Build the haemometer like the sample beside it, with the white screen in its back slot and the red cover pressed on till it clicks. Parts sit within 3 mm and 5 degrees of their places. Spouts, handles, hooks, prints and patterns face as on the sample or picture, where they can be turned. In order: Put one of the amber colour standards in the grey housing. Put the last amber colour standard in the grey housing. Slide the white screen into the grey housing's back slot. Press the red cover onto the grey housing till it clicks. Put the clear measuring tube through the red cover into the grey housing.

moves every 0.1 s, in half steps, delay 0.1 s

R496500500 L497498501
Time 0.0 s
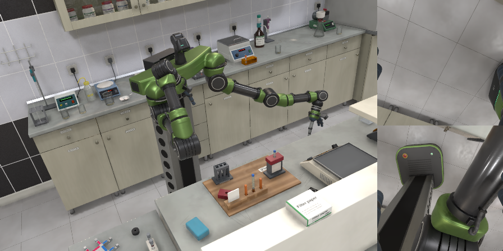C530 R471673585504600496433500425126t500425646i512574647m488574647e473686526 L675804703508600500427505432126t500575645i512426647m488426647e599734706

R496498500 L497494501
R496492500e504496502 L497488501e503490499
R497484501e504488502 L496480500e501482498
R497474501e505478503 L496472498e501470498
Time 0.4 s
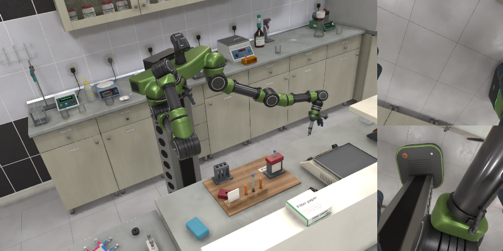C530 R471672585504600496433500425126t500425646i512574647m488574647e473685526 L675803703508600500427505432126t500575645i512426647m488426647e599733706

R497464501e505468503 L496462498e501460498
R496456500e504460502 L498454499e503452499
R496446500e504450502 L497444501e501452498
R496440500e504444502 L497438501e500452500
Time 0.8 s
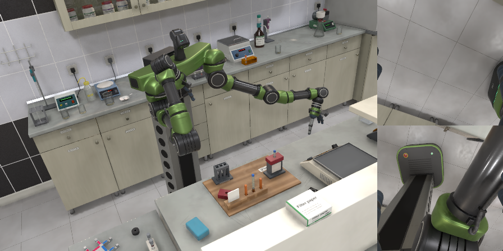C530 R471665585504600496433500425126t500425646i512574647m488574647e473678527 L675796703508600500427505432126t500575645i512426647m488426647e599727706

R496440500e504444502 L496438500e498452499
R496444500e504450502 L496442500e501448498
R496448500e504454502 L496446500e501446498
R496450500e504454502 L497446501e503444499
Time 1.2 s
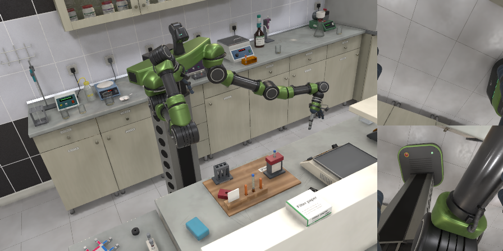C530 R471655585504600496433500425126t500425646i512574647m488574647e473669527 L675787703508600500427505432126t500575645i512426647m488426647e598719706

R497452501e504456502 L497448501e503444499
R497450501e504454502 L497446501e503446499
R497450501e505454503 L496448500e501448498
R496450500e504454502 L496448500e501446498
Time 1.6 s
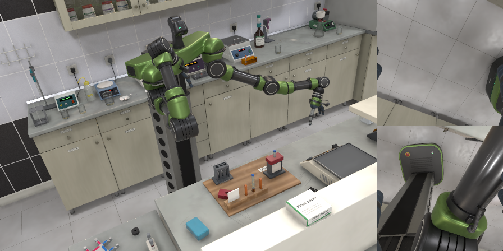C530 R471647585504600496433500425126t500425646i512574647m488574647e473660527 L675779703508600500427505432126t500575645i512426647m488426647e598711706

R496446500e504452502 L496444500e501444498
R496446500e504452502 L497444501e503440499
R496448500e504452502 L497444501e503442499
R496450500e504454502 L497446501e503444499
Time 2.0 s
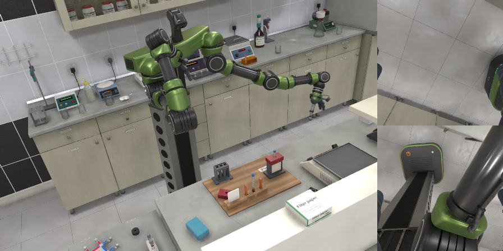C530 R471638585504600496433500425126t500425646i512574647m488574647e473652527 L675770703508600500427505432126t500575645i512426647m488426647e598702706

R496450500e504454502 L496446498e501446498
R496448500e504454502 L496446498e501444498
R496444500e504450502 L496444498e501444498
R496446500e505450503 L496444500e501444498
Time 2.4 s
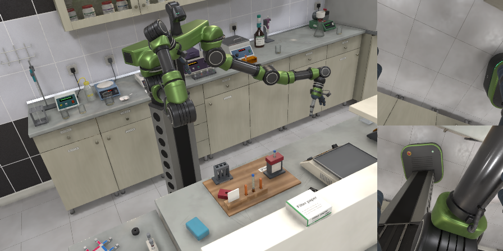C530 R471630585504600496433500425126t500425646i512574647m488574647e473643526 L675761703508600500427505432126t500575645i512426647m488426647e598694706

R496446500e505452503 L496444500e503444499
R496448500e506454501 L496446500e503444499
R496450500e506454501 L497448501e503442499
R497448501e505452503 L497444501e503444499
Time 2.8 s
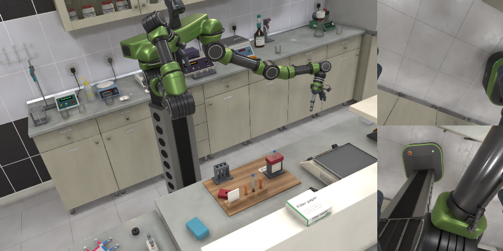C530 R471621585504600496433500425126t500425646i512574647m488574647e473634526 L675753703508600500427505432126t500575645i512426647m488426647e598685706

R496448500e505454503 L497446501e503444499
R496450500e504454502 L496446500e501446498
R496450500e504454502 L496448500e501444498
R496448500e504454502 L496446500e501444498
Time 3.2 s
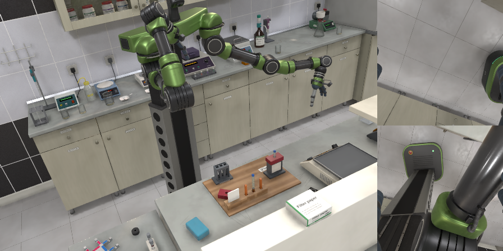C530 R471613585504600496433500425126t500425646i512574647m488574647e473626526 L675744703508600500427505432126t500575645i512426647m488426647e598677706

R496448500e505452503 L496446500e503442499
R496446500e505452503 L496444500e503442499
R496444500e505450503 L496442500e503442499
R496446500e505450503 L496442500e503442499
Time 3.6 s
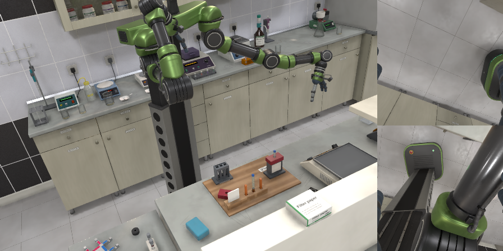C530 R471604585504600496433500425126t500425646i512574647m488574647e473617527 L675735703508600500427505432126t500575645i512426647m488426647e598668706

R495446502e504450502 L496442500e503442499
R495446502e504450502 L496444500e503442499
R496448500e504454502 L496446500e503440499
R496454500e506460501 L496452500e505436498
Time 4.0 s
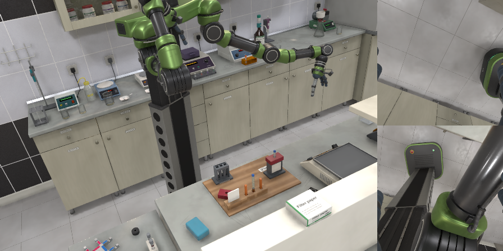C530 R471595585504600496433500425126t500425646i512574647m488574647e473608526 L675727703508600500427505432126t500575645i512426647m488426647e598659706

R496464500e506468501 L497460501e505442498
R496474500e506478501 L497470501e505456498
R496484500 L496480498e503474499
L496488498
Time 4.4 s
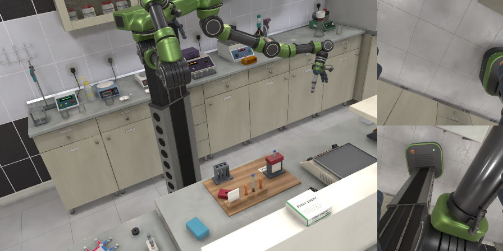C530 R471590585504600496433500425126t500425646i512574647m488574647e473603526 L675722703508600500427505432126t500575645i512426647m488426647e599651706

hold
hold
hold
B499498499
B497491497
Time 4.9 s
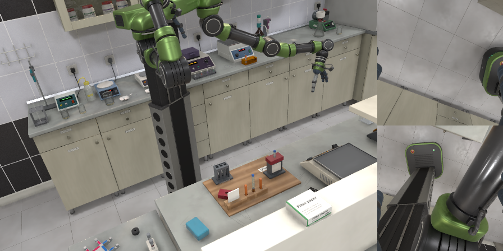C530 R471590585504600496433500425126t500425646i512574647m488574647e472603526 L675721703508600500427505432126t500575645i512426647m488426647e599651705

B494481495
L490492497 B491470492
B489460489
B486452486
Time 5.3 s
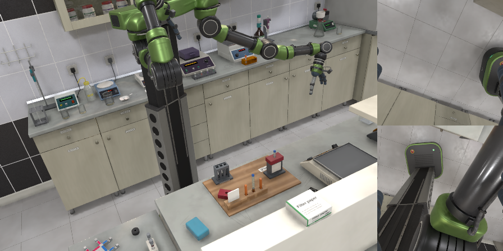C530 R460590580504600496432499427126t500425646i512574647m488574647e456603519 L667722693507600499425505434126t500575645i512426647m488426647e588652696

B483445484
B481440483
B481437482
B480435481
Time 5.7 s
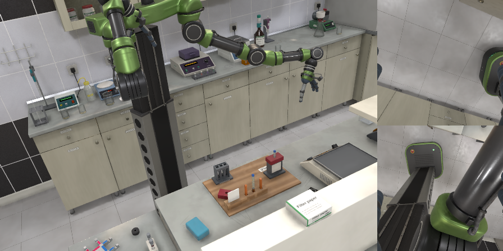C530 R431590566504600496428500431126t500425646i512574647m488574647e428603508 L644721669508600499422505437126t500575645i512426647m488426647e567651678

B480434481
B480435481
B481438482
B482442483
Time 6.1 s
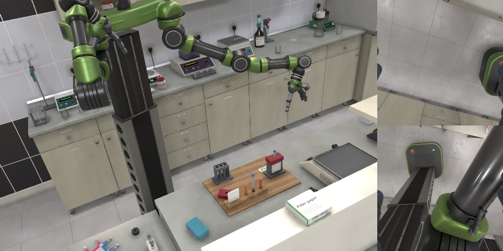C530 R400590554504600496424500435126t500425646i512574647m488574647e395603496 L618721645508600499419505442126t500575645i512426647m488426647e543651658

B484447485
B486455487
B489464489
B492473492
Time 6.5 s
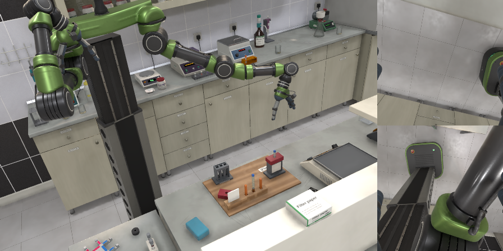C530 R376590546504600496422500438126t500425646i512574647m488574647e370603489 L598720629508600499417506445126t500575645i512426647m488426647e524651645

B495483495
B498493498
hold
hold
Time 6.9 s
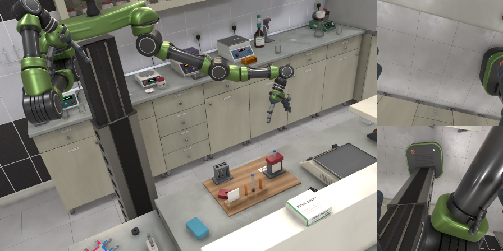C530 R372590545504600496421500438126t500425646i512574647m488574647e365603488 L595721625508600499416506446126t500575645i512426647m488426647e520651642

hold
hold
hold
hold
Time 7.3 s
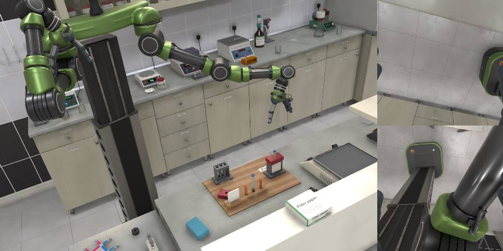C530 R374590546503600495421500438126t500425646i512574647m488574647e364603487 L595721626507600498416505446126t500575645i512426647m488426647e520651642

hold
hold
hold
L500504484500498496500
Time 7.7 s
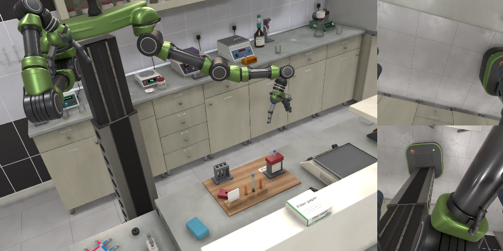C530 R373590545504600495421500438126t500425646i512574647m488574647e364603487 L595721626507600498416505446126t500575645i512426647m488426647e520651642

L497506464501496489500
L483506434503492481500
L465502413503490474500
L442496401502488471500
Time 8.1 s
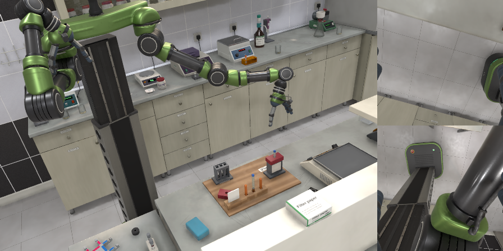C530 R373590546503600495421500438126t500425646i512574647m488574647e364603487 L594722617516599500419513443126t500575645i512426647m488426647e513661638

L424490397498488470500
L410486401496488473500
L406482406493490476500
L404480409491490479500
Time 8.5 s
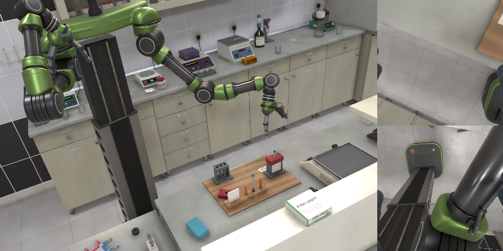C530 R373590545503600495421500438126t500425646i512574647m488574647e364603488 L581721601531595501426525437126t500575645i512426647m488426647e494680632

L404480409490490481500
L405482407487492482500
L405484407486492483500
L406484406484492487500
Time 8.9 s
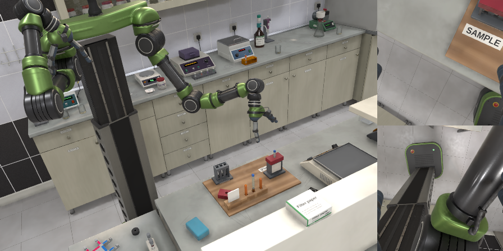C530 R373590545503600495421500438126t500425646i512574647m488574647e365603488 L566718585542591496432528432126t500575645i512426647m488426647e478689630

L407484407483492489500
L410486406481494492500
L411486404481496494500
L412486402478496495500
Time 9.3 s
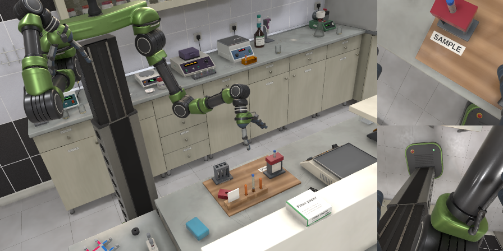C530 R373590545504600495421500438126t500425646i512574647m488574647e365603488 L550716569547588490437525427126t500575645i512426647m488426647e466693629

L415486401478496495500
L415488401476496498500
L416488402475498500500
L418488403474498502500
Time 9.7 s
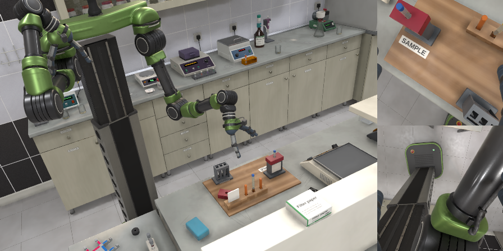C530 R373590545504600495421500438126t500425646i512574647m488574647e365603488 L536713552549585480439516422126t500575645i512426647m488426647e458695629

L422490410474498502500
L432490420476498503500
L443490433478500502500
L456494451483500502500
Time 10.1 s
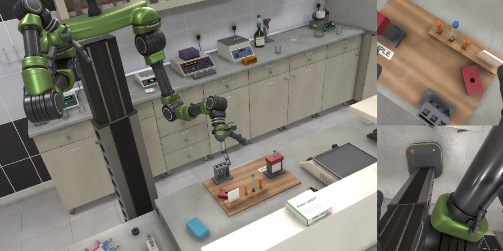C530 R373590545504600495421500438126t500425646i512574647m488574647e365603488 L524712538548582469440505420126t500575645i512426647m488426647e454696629

L471496466487500502500
L483496482
hold
hold
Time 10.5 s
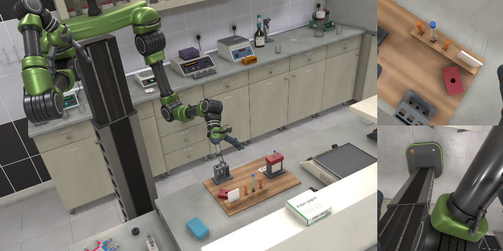C530 R373590545504600495421500438126t500425646i512574647m488574647e365603488 L520711533547581465440500420126t500575645i512426647m488426647e453697629

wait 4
L500498504
hold
hold
L503506499502494505500t500492500i500508500m500508500
L508516493503488511500t500488500i500512500m500512500
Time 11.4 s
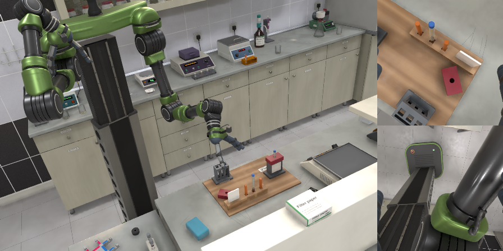C530 R373590545504600495421500438126t500425646i512574647m488574647e364603488 L520711533547581465440500420126t500573646i512428647m488428647e453697629

L518526484507476520500t500489500i500511500m500511500
L523536478511468526500t500489500i500511500m500511500
L525540475514460528500t500489500i500511500m500511500
L525540475518456530500t500489500i500511500m500511500
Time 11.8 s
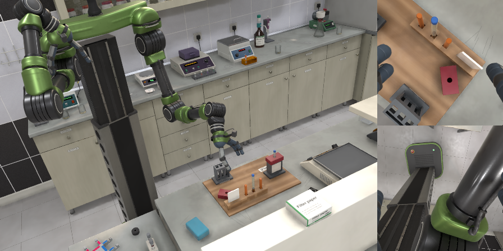C530 R373590545504600495421500438126t500425646i512574647m488574647e365603488 L524717530540589477454498411098t500558646i512443647m488443647e457694623

L525538475519454528500t500489500i500511500m500511500
L524536477520452527500t500489500i500511500m500511500
L524538477521450525500t500489500i500511500m500511500
L524538477523450521500t500489500i500511500m500511500
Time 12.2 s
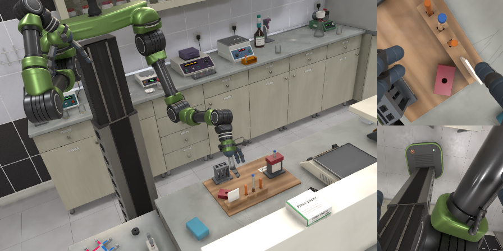C530 R373590545504600495421500438126t500425646i512574647m488574647e364603487 L528724526529596498480504402072t500545646i512456647m488456647e464689612

L525538475524452520500t500489500i500512500m500512500
L525538475524454515500t500488500i500512500m500512500
L524536477521460511500t500488500i500512500m500512500
L520532479519466508500t500487500i500513500m500513500
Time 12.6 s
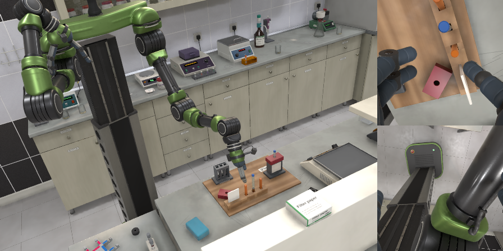C530 R373590545504600495421500438126t500425646i512574647m488574647e364603487 L531731522517597518506517402044t500531646i512470647m488470647e471680600

L515524485515474506500t500488500i500513500m500513500
L509516491510482503500t500491497i500507498m500507498
L506508497t500496499i500503499m500503499
L502502501502496501500t500492497i500506498m500506498
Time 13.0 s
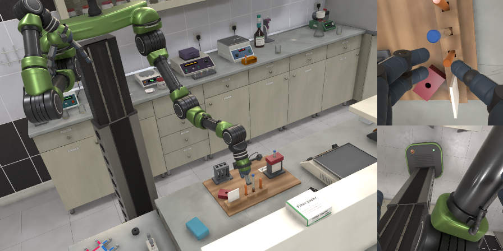C530 R373590545504600495421500438126t500425646i512574647m488574647e364603487 L533735520512596526517524404021t500519644i512481646m488481646e474674594

Lt500484494i500513496m500513496
Lt500499500i500501500m500501500
Lt500494498i500506499m500506499
Lt500509504i500494503m500494503
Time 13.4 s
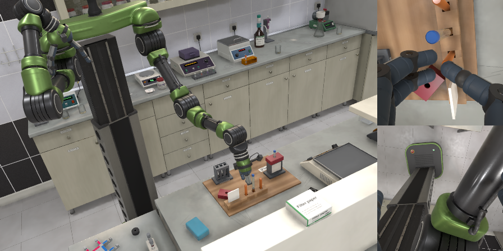C530 R373590545504600495421500438126t500425646i512574647m488574647e364603487 L534734520511596527517525405008t500512642i512487645m488487645e475674593

L501502503t500509503i500494502m500494502
L502508501
L502512501
L500514500
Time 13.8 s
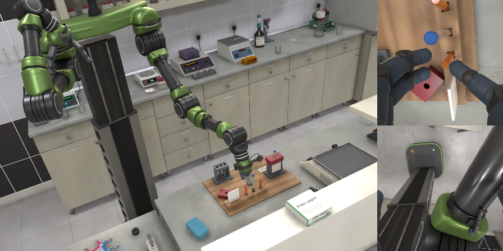C530 R373590545504600495421500438126t500425646i512574647m488574647e364603487 L534736519511596527517525405021t500520645i512481646m488481646e475673593

hold
L499506502
hold
hold
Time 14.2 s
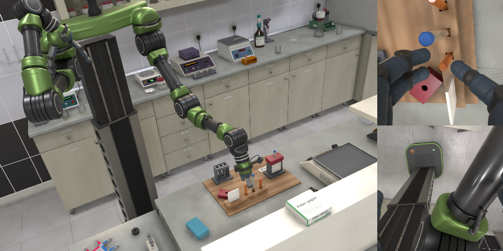C530 R373590545504600495421500438126t500425646i512574647m488574647e364603487 L534737519511596527517525405022t500521645i512481647m488481647e475673592

hold
L498510504
L498520504498502499500
L498526504
L500522504
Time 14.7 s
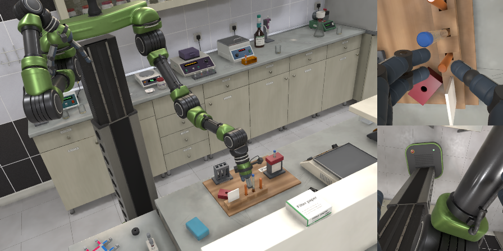C530 R373590545504600495421500438126t500425646i512574647m488574647e364603487 L534739519512596526517524404022t500521645i512481647m488481647e475673593

L501514503
hold
hold
L498498504
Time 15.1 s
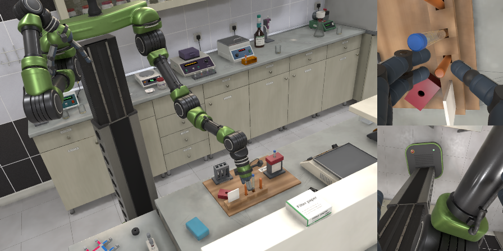C530 R373590545504600495421500438126t500425646i512574647m488574647e364603487 L534742519512596526517524404022t500521645i512481647m488481647e475673592

hold
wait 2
Lt500494501m500507499
hold
Lt500493500m500507499
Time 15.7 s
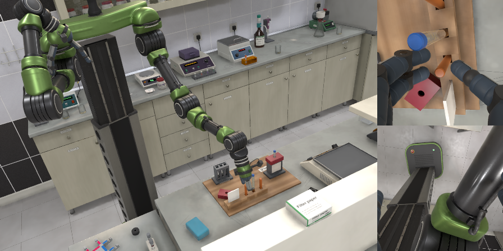C530 R373590545504600495421500438126t500425646i512574647m488574647e364603487 L534742519512596526517524404019t500518646i512481647m488484646e475673593

Lm500507498
Lm500507498
Lt500498499m500507498
Lt500497499m500507498
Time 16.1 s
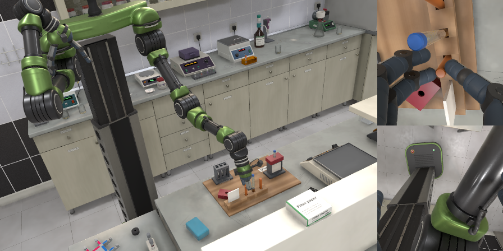C530 R373590545504600495421500438126t500425646i512574647m488574647e364603487 L534742519512596526517524404011t500514646i512481647m488490645e475673593

Lt500495499m500507498
Lt500494498m500507498
Lt500492498m500508497
Lt500492497m500509496
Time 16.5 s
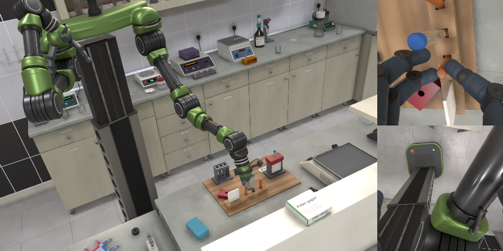C530 R373590545504600495421500438126t500425646i512574647m488574647e364603487 L534742519512596526517524404010t500513646i512481647m488491645e475673593

Lt500491497
hold
hold
L499490502
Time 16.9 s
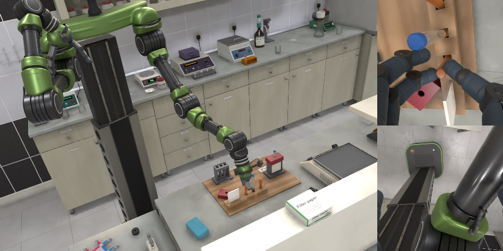C530 R373590545504600495421500438126t500425646i512574647m488574647e364603487 L534742519512596526517524404009t500512646i512481647m488491645e475673593

L499480502
L500462504
L497448505
L490432515500504500500
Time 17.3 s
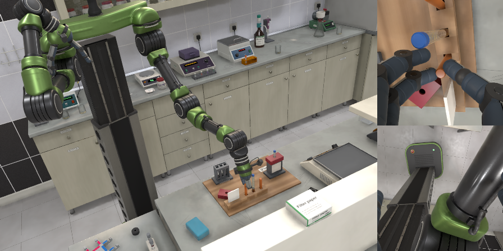C530 R373590545504600495421500438126t500425646i512574647m488574647e364603487 L534738519512596526517524404009t500512646i512481647m488491645e475674593

L479424527500508500500
L463422548499512502500
L446426566499518502500
L431436585501522503500
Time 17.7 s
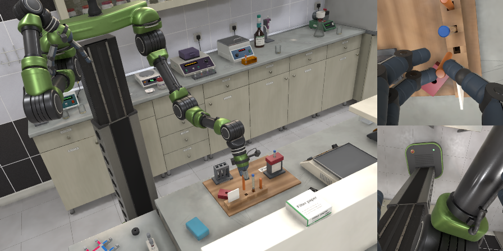C530 R373590545504600496421500438126t500425646i512574647m488574647e364603487 L530726524513596525512523403009t500512646i512481647m488491645e470680599

L423448597502524501500
L418460601502524501500
L419472599502524501500
L425482591502522501500
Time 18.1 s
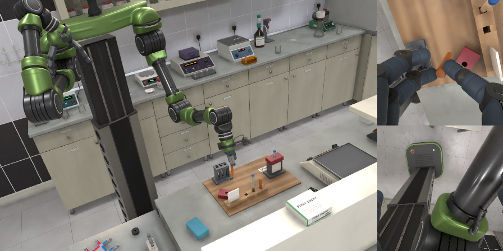C530 R373590545504600495421500438126t500425646i512574647m488574647e364603487 L518718539516596522499523403009t500512646i512481647m488491645e461690613

L434490580502518501500
L447496564502514501500
L459500551
L472502535502506501500
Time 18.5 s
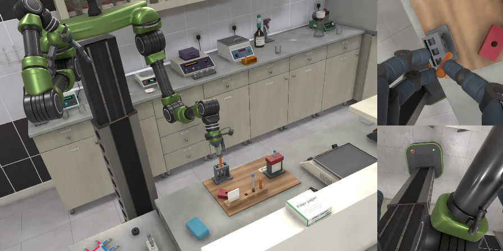C530 R373590545504600495421500438126t500425646i512574647m488574647e365603488 L508716551519596521489523403009t500512646i512481647m488491645e454695623

L483502523
hold
L496500507
hold
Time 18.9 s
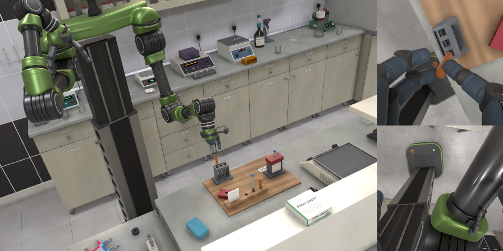C530 R373590545504600495421500438126t500425646i512574647m488574647e365603488 L505717555519596521487524404009t500512646i512481647m488491645e453696625

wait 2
L499502502
L500506500
L500512500
L500512500
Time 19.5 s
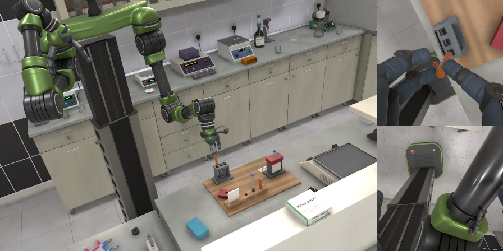C530 R373590545504600495421500438126t500425646i512574647m488574647e364603488 L505717555519596521487524404009t500512646i512481647m488491645e452696625

L499514502
L499512502
L501512503
L501512503
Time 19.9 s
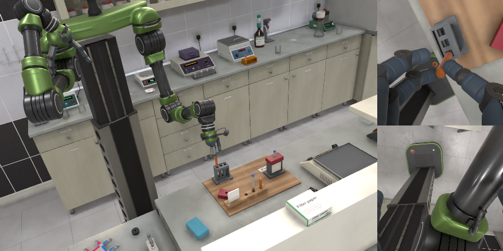C530 R373590545504600495421500438126t500425646i512574647m488574647e364603488 L505720554519596521487524404009t500512646i512481647m488491645e452696626

L500512504
hold
hold
L499502502
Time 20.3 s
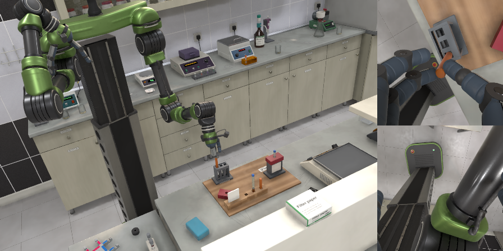C530 R373590545504600495421500438126t500425646i512574647m488574647e364603488 L505722555519596521487524404009t500512646i512481647m488491645e452696626

hold
hold
hold
L500514504497500501500
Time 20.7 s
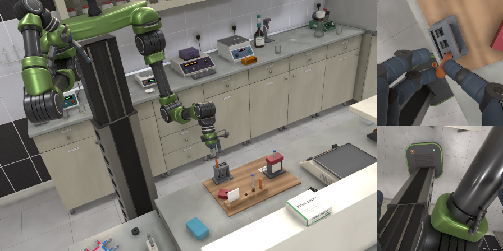C530 R373590545504600495421500438126t500425646i512574647m488574647e364603488 L505722554519596521487524404009t500512646i512481647m488491645e451696626

L501530507495502502500
L501548510
L501556507
L500558504497500501500
